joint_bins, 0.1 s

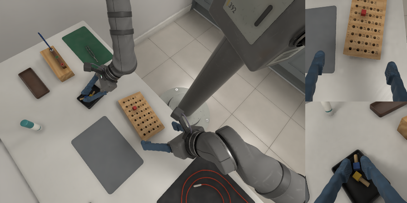R joints 99 5 -142 92 -163 61 -67, 671 -52 827, 75 0 -66, -1 -100 0, 20. L joints 53 72 -63 130 95 -71 -7, 452 230 922, 31 -40 -86, -95 -21 -24, 124. Camera 554 291 1468, -21 -32 -92, -93 36 8

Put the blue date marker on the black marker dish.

134 131 132 136 130 133 123 40 128 128 128 128 128 128 128 255
